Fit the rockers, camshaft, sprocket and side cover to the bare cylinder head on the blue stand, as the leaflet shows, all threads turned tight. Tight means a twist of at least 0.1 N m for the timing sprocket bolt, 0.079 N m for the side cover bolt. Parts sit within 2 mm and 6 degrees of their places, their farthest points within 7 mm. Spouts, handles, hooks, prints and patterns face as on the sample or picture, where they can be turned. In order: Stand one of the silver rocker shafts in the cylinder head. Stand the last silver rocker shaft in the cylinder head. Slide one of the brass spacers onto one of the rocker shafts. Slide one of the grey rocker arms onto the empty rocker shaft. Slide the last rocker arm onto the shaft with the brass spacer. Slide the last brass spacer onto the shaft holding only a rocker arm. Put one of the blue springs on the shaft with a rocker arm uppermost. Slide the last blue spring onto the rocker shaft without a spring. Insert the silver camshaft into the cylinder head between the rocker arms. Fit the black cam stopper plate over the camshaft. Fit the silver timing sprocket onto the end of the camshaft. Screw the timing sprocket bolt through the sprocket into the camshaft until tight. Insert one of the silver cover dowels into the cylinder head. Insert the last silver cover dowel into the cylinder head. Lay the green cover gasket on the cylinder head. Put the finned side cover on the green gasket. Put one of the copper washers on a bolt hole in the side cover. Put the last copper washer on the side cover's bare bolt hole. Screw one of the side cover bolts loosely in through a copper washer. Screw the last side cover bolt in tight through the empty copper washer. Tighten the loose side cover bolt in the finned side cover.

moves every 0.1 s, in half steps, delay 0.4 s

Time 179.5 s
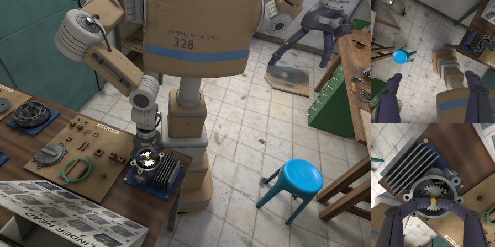C549 R481679362501600499409501459008t500488631i500513631e440575379 L582581381500600500400500491126t500575646i500426647e600515439

R499518502500614500500t500502500
R499520502500614500500
R497516501502614501500
R497516501500614500500t500503500i500492499
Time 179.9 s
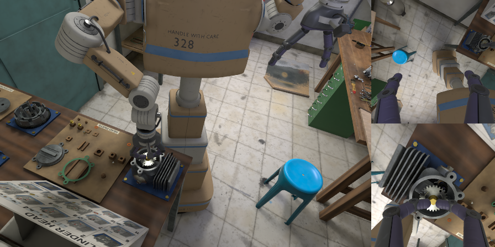C549 R481680362501600499401501489008t500488629i500512629e439577379 L582581381500600500400500491126t500575646i500426647e600515439

R497518501500612500500
R497520503500614500500t500504500i500491499
R497522503502614501500t500505500i500490498
R497522503502616501500
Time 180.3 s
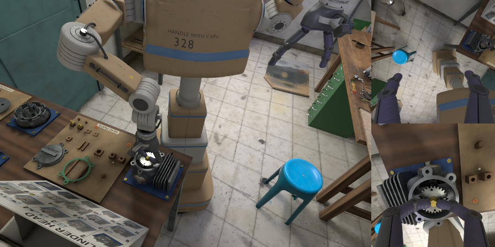C549 R481681362501600499425501566009t500488628i500513628e437584379 L582581381500600500400500491126t500575646i500426647e600515438

R497522503500614500500t500506500i500488498
R497524503500616500500
R496522505502616501500t500506499i500487497
R496522505502616501500
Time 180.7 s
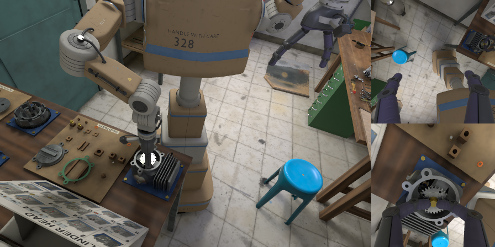C549 R481682362500600498497502600009t500488627i500513627e436589380 L582581381500600500400500491126t500575646i500426647e600515438

R496524505500614500500t500507499i500485496
R496522505500614500500
R496522505502612501500t500509499i500484496
R496524505502592501500
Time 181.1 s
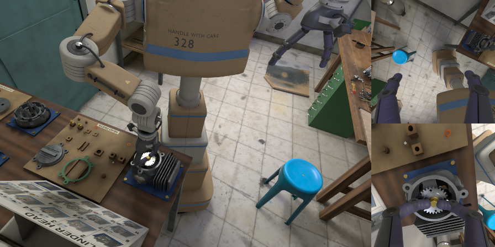C549 R481682362499600499572501570009t500488627i500513627e436594380 L582581382500600500400500491126t500575646i500426647e600515438

R498524506502570501500t500510498i500483495
R498524506502562501500i500482494
R498522506501558503500
R498524506499558502500t500511497i500481493
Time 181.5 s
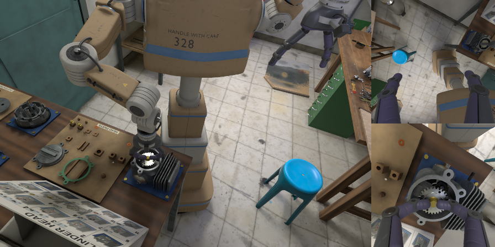C549 R481682362500600500600500495009t500487626i500513627e435598381 L582581381500600500400500491126t500575646i500426647e600515438

R498524506500558500500
R498524506502558501500t500512496i500480492
R498522506502556501500
R498522506502536501500t500513496i500479491
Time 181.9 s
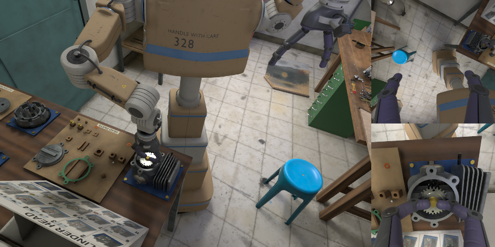C549 R481682362500600500587501450009t500487626i500513627e435600382 L582581381500600500400500491126t500575646i500426647e600515438

hold
R499498502500500500500t500514495i500478490
Rt500515495i500477489
Rt500515492i500476486
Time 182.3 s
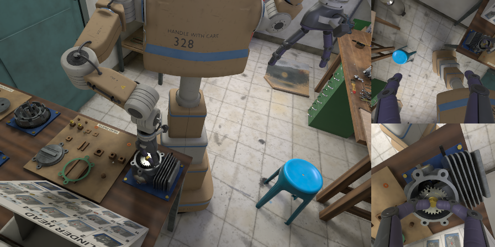C549 R481682362500600500560500420009t500487626i500513627e435601382 L582581381500600500400500491126t500575646i500426647e600515438

Rt500516490i500476484
hold
Rt500517489i500475482e503512503
R499502502
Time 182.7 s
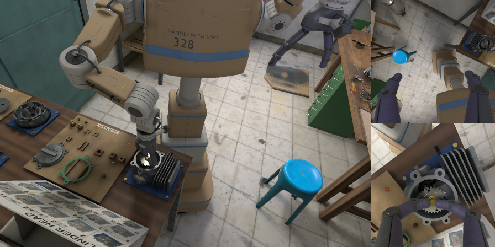C549 R481681362501600500556500417008t500487629i500511629e434600382 L582581381500600500400500491126t500575646i500426647e600515438

R499500502t500516490i500476483
R499496502500498500500t500515491i500478485e501484496
R499494502i500479486e504482495
R501494503500484500500t500514492e504476495
R501494503500464500500e506470494
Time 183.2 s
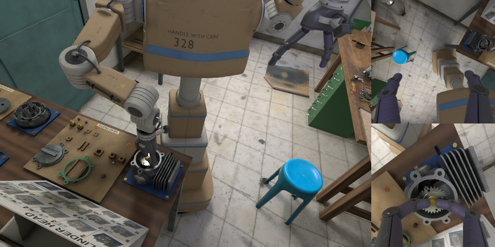C549 R481681362501600500556500417008t500487629i500511630e434600382 L582581381500600500400500491126t500575646i500426647e600515439

R501494503500466500500t500513492i500479486
R499496502500484500500i500480486e503484497
hold
R499496502
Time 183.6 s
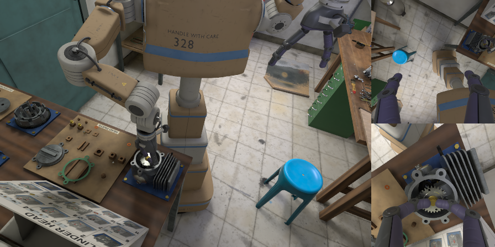C549 R481681362500600500563500422007t500488630i500512630e434596381 L582581381500600500400500491126t500575646i500426647e600515439

Rt500511493i500482488
Rt500505497i500491495
Rt500499500i500501500
Rt500497500i500503500
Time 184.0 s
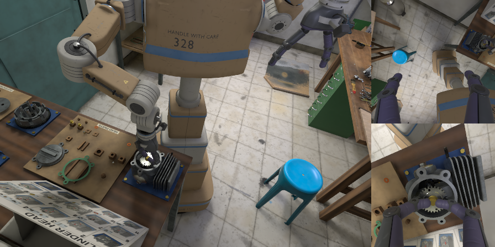C549 R481681362500600501571500430007t500488630i500512630e435593380 L582581381500600500400500491126t500575646i500426647e600515439

Rt500495500i500505500
Rt500495500i500506500
Ri500504500
Rt500499500
hold
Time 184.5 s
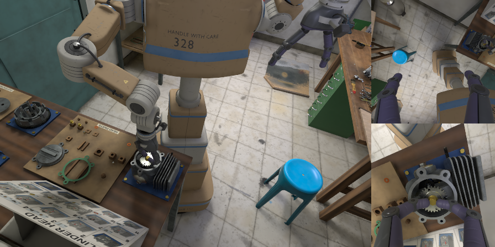C549 R481680362500600501571500430012t500485630i500514631e435593380 L582581381500600500400500491126t500575646i500426647e600515439

R501490504
R501478503
R499472502e501472496
R499472502e501470498
R501480504e500482500
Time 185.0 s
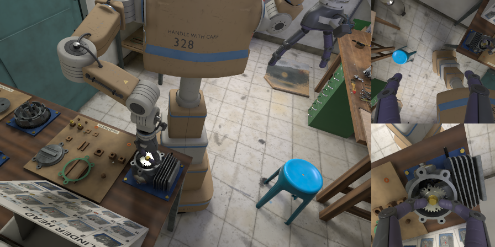C549 R480680362500600501571500430020t500481630i500518631e435593380 L582581381500600500400500491126t500575646i500426647e600515439

R501490503
hold
hold
R497482503t500501500i500499500e501482498
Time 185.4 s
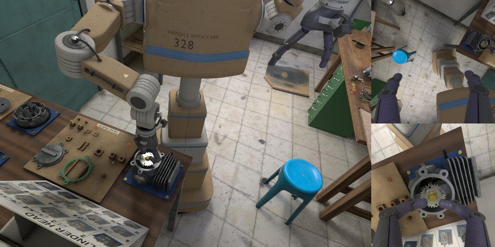C549 R480676362500600501571500430020t500481630i500518631e434588380 L582581381500600500400500491126t500575646i500426647e600515439

R489472509500504500500e492464499
R462482525500512500500e462472506
R436502539500520500500e436494520
R415514549500526500500
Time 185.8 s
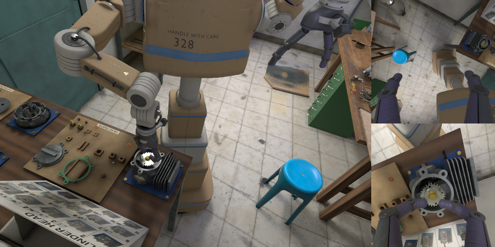C549 R481675362500600501571500430020t500481630i500518631e435587380 L582581381500600500400500491126t500575646i500426647e600515439

R408516553500528500500
R408518553500530500500
R410518552500530500500
R410518552499528502500
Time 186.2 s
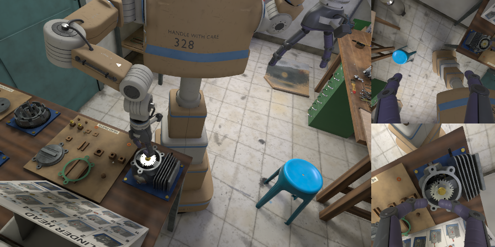C549 R473672366500600500565500424018t500482630i500517631e427582382 L582581381500600500400500491126t500575646i500426647e600515439

R410518552501528503500
R410520552502528501500
R410522553500528500500
R410520553499528502500
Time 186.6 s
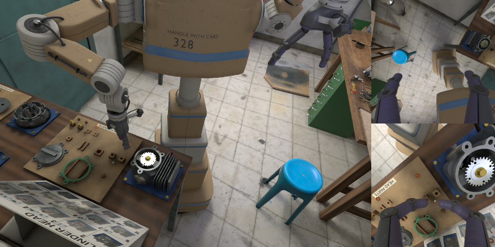C549 R454677376501600500548499412018t500482630i500517631e407586392 L582581381500600500400500491126t500575646i500426647e600515439

R410520553499530502500
R410520552499528502500
R416520547499526502500
R428520543500524500500
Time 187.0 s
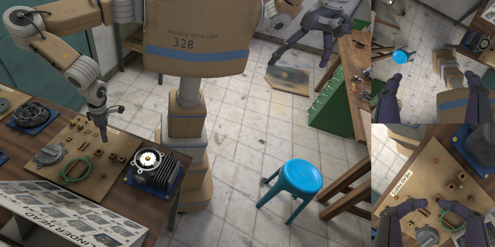C549 R434682387501600500529499404018t500482630i500517631e391588408 L582581381500600500400500491126t500575646i500426647e600515439

R444522534500520500500
R468524519499514502500
R491524508
R501514503500502500500
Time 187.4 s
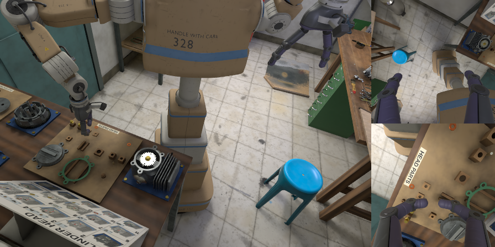C549 R415687397500600499508499400018t500482630i500517631e381588428 L582581381500600500400500491126t500575646i500426647e600515439

hold
hold
hold
hold
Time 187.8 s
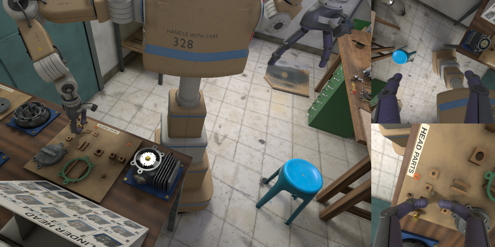C549 R407692402500600500498500400018t500482630i500517631e379589434 L582581381500600500400500491126t500575646i500426647e600515438

hold
R504496501
hold
hold
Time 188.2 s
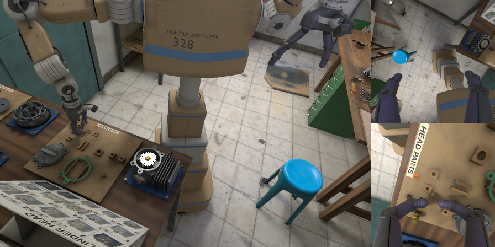C549 R407693402500600500497500400018t500482630i500517631e379589434 L582581381500600500400500491126t500575646i500426647e600515439

hold
R504510501
R504524501
R504528501
R503524503
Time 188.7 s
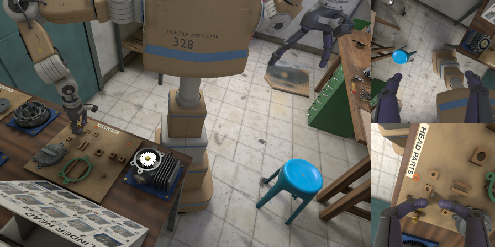C549 R407693402500600500497500400018t500482630i500517631e379589434 L582581381500600500400500491126t500575646i500426647e600515438

R503512503497500501500
R501502503
hold
hold
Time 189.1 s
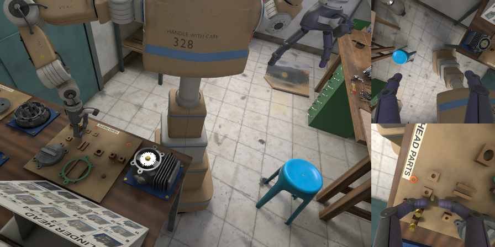C549 R408698402500600500497500400018t500482630i500517631e380590431 L582581381500600500400500491126t500575646i500426647e600515439

Rt500504500i500495500
hold
Rt500504500i500495500
Rt500503500i500495500
Rt500503500i500495500
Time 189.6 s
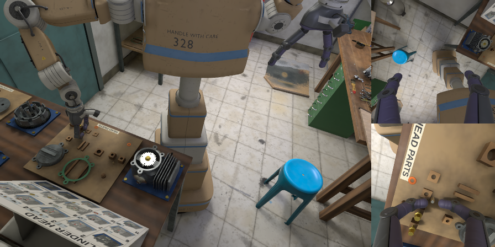C549 R408699402500600499497499400018t500482630i500517631e380591431 L582581381500600500400500491126t500575646i500426647e600515439

Rt500503500i500495500
Rt500504500i500495500
Rt500504500i500496500
Rt500504496i500491494
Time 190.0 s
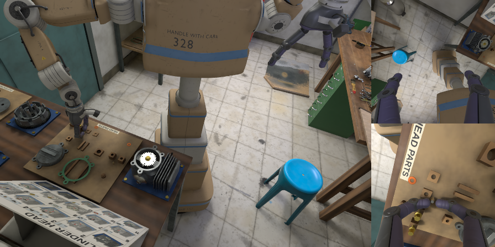C549 R408699402500600499497499400008t500487630i500512631e380591431 L582581381500600500400500491126t500575646i500426647e600515439

Rt500509492i500482486
Rt500514488i500476480
Ri500477481
Rt500516489i500476481
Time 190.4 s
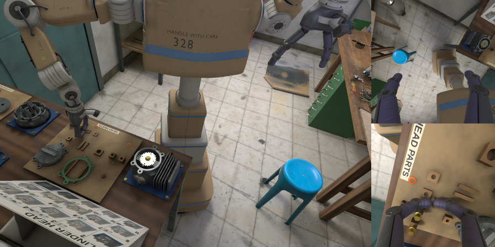C549 R408699402500600499497499400002t500490631i500508632e380591431 L582581381500600500400500491126t500575646i500426647e600515439

hold
hold
R504478501
R510462497
R532452479500498500500e505490479
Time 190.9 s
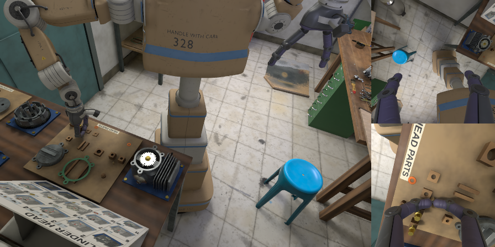C549 R408699402500600499497499400002t500490630i500508631e380591431 L582581381500600500400500491126t500575646i500426647e600515439

R555452462500496500500e516490446
R574456445502494501500e531494417
R585462438502494501500
R590466436500494500500
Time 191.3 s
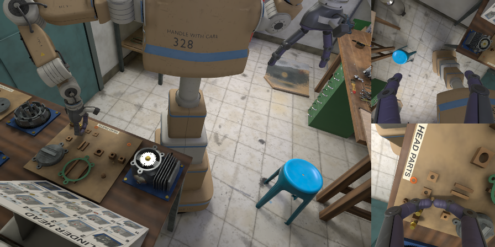C549 R409694401500600499497499400002t500490630i500508631e380590432 L582581381500600500400500491126t500575646i500426647e600515439

R590466436500494500500
R587468439500496500500
R590466436500494500500
R590466436500494500500
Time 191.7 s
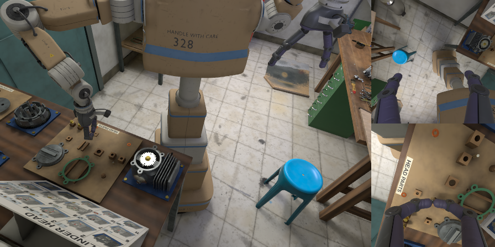C549 R425686389500600499502499400002t500490630i500508631e386589417 L582581381500600500400500491126t500575646i500426647e600515438

R588466435501494498500e580480434
R587466437500494500500e587478439
R587466439498494499500e588470448
R578472446498496499500e582474458
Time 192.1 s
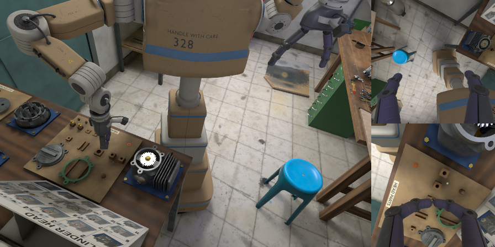C549 R443680375499600499506499400002t500490630i500508631e399587399 L582581381500600500400500491126t500575646i500426647e600515439

R562480456498496499500e569480471
R536500474 Le498502495
R513518492
R502516501
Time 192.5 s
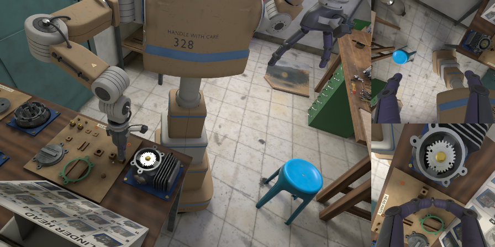C549 R461673361500600500510500400002t500490630i500508631e417583386 L582581381500600500400500491126t500575646i500426647e600515439

hold
hold
hold
hold
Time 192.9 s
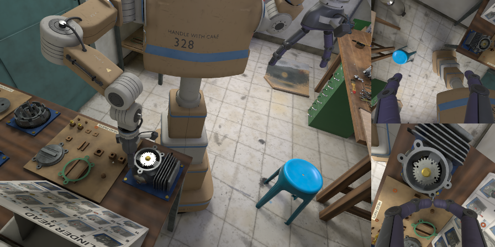C549 R468674356500600500511500401002t500490630i500508631e427581382 L582581381500600500400500491126t500575646i500426647e600515439

hold
R499498504
hold
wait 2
R501504504
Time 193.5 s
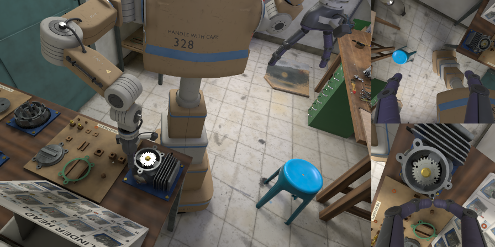C549 R468675356500600499511499401002t500490630i500508631e427582382 L582581381500600500400500491126t500575646i500426647e600515439

R501510504499500502500t500515490i500475480
R501512503
R501510503
R501506503
hold
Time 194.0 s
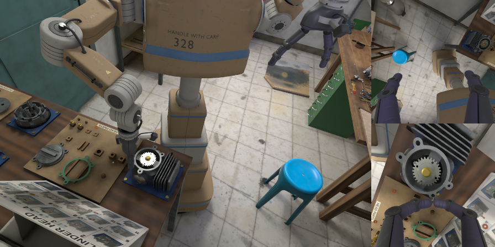C549 R468676357500600499511499401002t500490630i500508631e427582382 L582581381500600500400500491126t500575646i500426647e600515439

hold
hold
R499498502
R499500502
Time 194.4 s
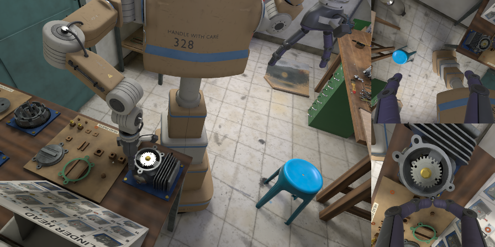C549 R468678357499600499511499401002t500490630i500508631e428584382 L582581381500600500400500491126t500575646i500426647e600515439

hold
R501500503
hold
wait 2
R501500503500484500500t500516488i500474477
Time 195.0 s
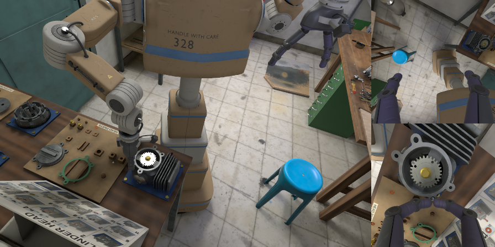C549 R468679356499600499511499401002t500490630i500508631e428584382 L582581381500600500400500491126t500575646i500426647e600515439

R501502503500464500500i500473477
R501504503500434500500
R501506503500408500500t500517488
R501506503500394500500
R501506504500392500500e508484494
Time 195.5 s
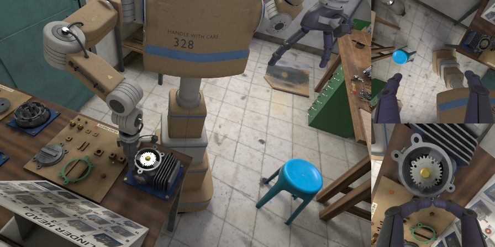C549 R468679356499600499515499401002t500490630i500508631e428584382 L582581381500600500400500491126t500575646i500426647e600515439

R501506504500392500500
R501506504500390500500
R501508504500390500500
R499508504500390500500
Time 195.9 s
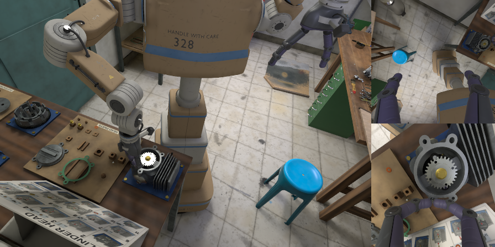C549 R468680356500600499568499427002t500490630i500508631e429582381 L582581381500600500400500491126t500575646i500426647e600515439

R499508504500390500500
R499508504500392500500e507504498
R499508504500390500500e507508498
R499508504500394500500e507510498
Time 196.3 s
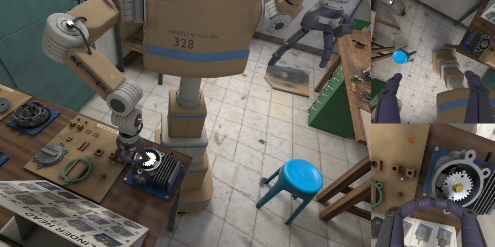C549 R468680356501600499600499495002t500490630i500508631e430579381 L582581381500600500400500491126t500575646i500426647e600515439

R499506504499392502500e505508498
R499506502499398502500
R499506502500434500500
hold
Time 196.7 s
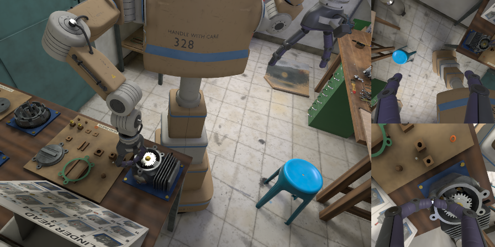C549 R468681357501600500574499567002t500490630i500508631e431578381 L582581381500600500400500491126t500575646i500426647e600515439

R499506502500494500500
hold
hold
R499504502t500513491i500478484
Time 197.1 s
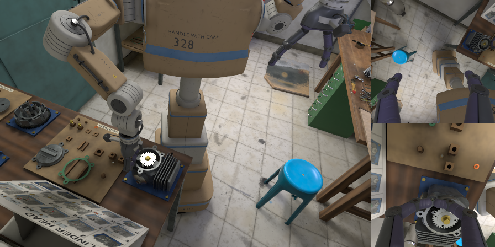C549 R468681357500600500517500598002t500490630i500508631e432577381 L582581381500600500400500491126t500575646i500426647e600515439

R499500502t500505498i500491496
Rt500499500i500501500
R499498502t500497500i500503500
R499494502t500494500i500505500
R499488502t500494500i500508500
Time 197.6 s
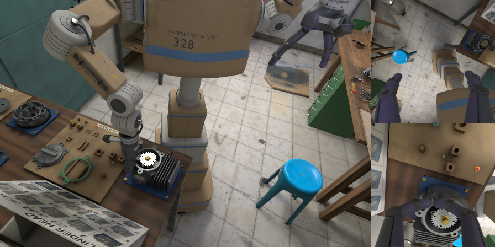C549 R468681357500600500515500599002t500489630i500508631e432577381 L582581381500600500400500491126t500575646i500426647e600515439

R501480504t500498500i500505500
R501474504
R501474503
R501478503
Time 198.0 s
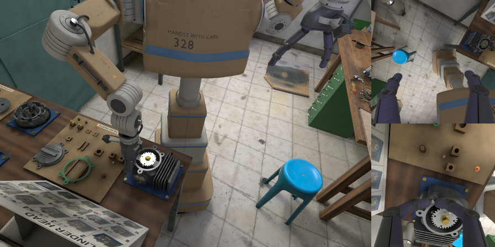C549 R468680357500600500515500599010t500485630i500511631e432577381 L582581381500600500400500491126t500575646i500426647e600515439

R499486502
hold
hold
hold
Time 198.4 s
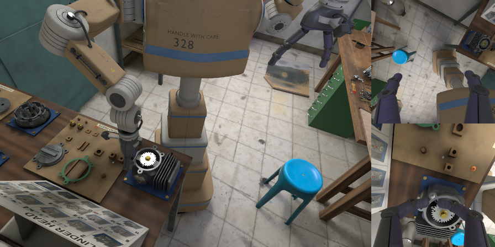C549 R468676357500600500515500599014t500484630i500515631e431574381 L582581381500600500400500491126t500575646i500426647e600515439

R496484505500510500500t500498500i500502500
R489472509500526500500
R471484516500552500500
R454504522500574500500
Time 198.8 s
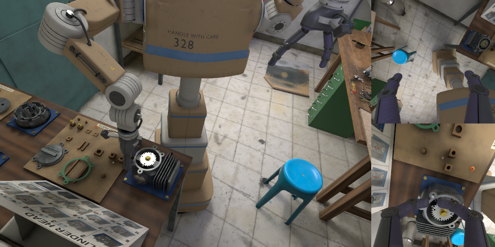C549 R468675357500600500515500599014t500484630i500515631e430573382 L582581381500600500400500491126t500575646i500426647e600515439

R447514526500586500500
R447514526500586500500
R447516526499588502500
R451522525499586502500
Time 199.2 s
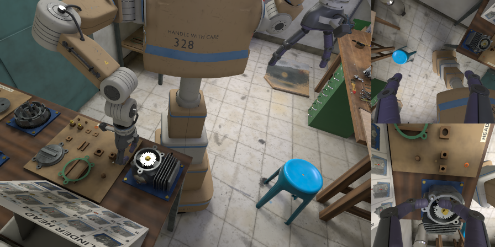C549 R464672359501600500541500591018t500483630i500517631e426572383 L582581381500600500400500491126t500575646i500426647e600515439

R461532520500586500500
R471544516500586500500e482534509
R482552511500588500500e495540502
R491554508500584500500e505542498
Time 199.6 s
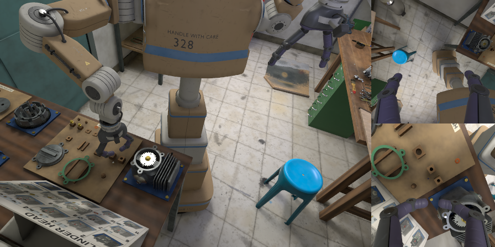C549 R452676363500600499587500549018t500482630i500517631e414577388 L582581381500600500400500491126t500575646i500426647e600515439

R497544503500560500500
R501532503500538500500
R501518503500518500500
hold
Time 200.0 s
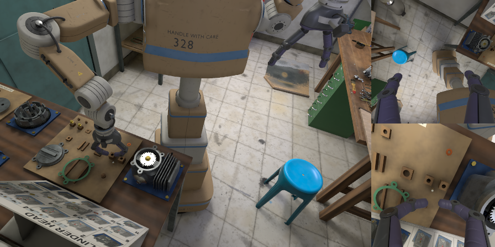C549 R446687366500600499599500487018t500482630i500517631e409585391 L582581381500600500400500491126t500575646i500426647e600515439

hold
hold
hold
hold
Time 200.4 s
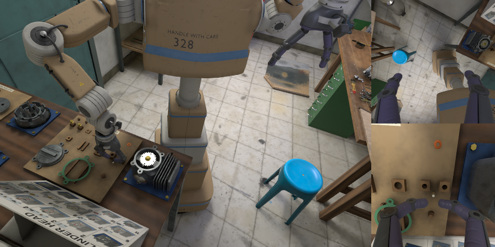C549 R446693366500600500593500463018t500482630i500517631e410590391 L582581381500600500400500491126t500575646i500426647e600515439

R503496503
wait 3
R502510501
R504522501
R502526501497500501500
R501524503
R501514503
